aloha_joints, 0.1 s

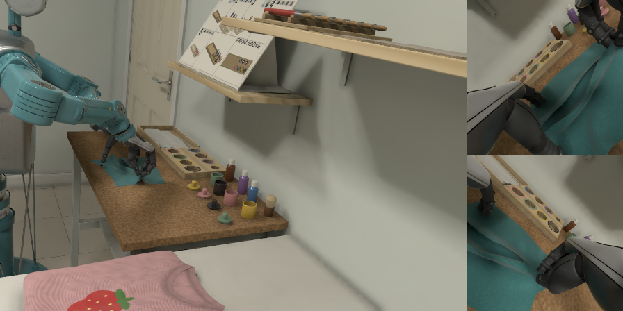R joints 62 91 -69 133 47 -53 58, 427 -362 36, -1 0 -100, 100 0 -1, 0, tips 15 43 122, 21 55 125, 4 56 124. L joints 77 -20 -91 83 27 -101 96, 418 -182 13, 5 0 -100, -100 1 -5, 96, tips 14 15 122, 21 -100 125, 4 -100 125. Torso joints 238. Base. Camera 5 -1597 563, 50 81 -32, 87 -48 15
[1.336, -0.342, -1.584, 1.452, 0.469, -1.757, 1.678, 1.00, 0.014, 0.015, 0.122, 0.021, -0.100, 0.125, 0.004, -0.100, 0.125, 1.086, 1.591, -1.206, 2.327, 0.819, -0.925, 1.008, 0.00, 0.015, 0.043, 0.122, 0.021, 0.055, 0.125, 0.004, 0.056, 0.124, 0.238, 0.000, 0.000, 0.000]

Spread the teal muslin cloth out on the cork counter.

[1.330, -0.345, -1.593, 1.451, 0.460, -1.758, 1.685, 0.86, 0.015, 0.001, 0.126, 0.021, -0.100, 0.125, 0.004, -0.100, 0.125, 1.086, 1.590, -1.206, 2.325, 0.821, -0.925, 1.006, 0.00, 0.017, 0.051, 0.119, 0.020, 0.046, 0.122, 0.005, 0.054, 0.123, 0.238, 0.000, 0.000, 0.000]
